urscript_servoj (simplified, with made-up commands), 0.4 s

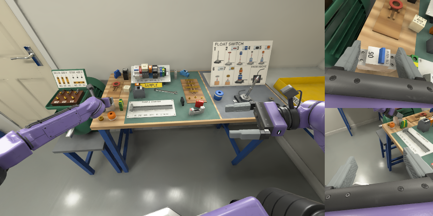R joints 120 133 81 137 -13 -84 148, 318 -308 257, 44 83 -33, 89 -46 3, 94. L joints 87 31 78 78 22 53 60, 748 148 74, 83 -4 -56, -4 -100 1, 71. Torso joints 720. Base. Camera 127 -22 587, 67 -19 -72, -28 -96 0
right: servoj([2.0959, 2.3297, 1.4175, 2.3981, -0.2205, -1.4688, 2.5830])
right: rq_move(0)
left: servoj([1.5244, 0.5492, 1.3684, 1.3627, 0.3825, 0.9201, 1.0477])
left: rq_move(62)
set_torso([0.720])
set_base([0.000, 0.000, 0.0000])

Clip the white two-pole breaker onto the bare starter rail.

left: servoj([1.5158, 0.5460, 1.3670, 1.3571, 0.3737, 0.9133, 1.0570])
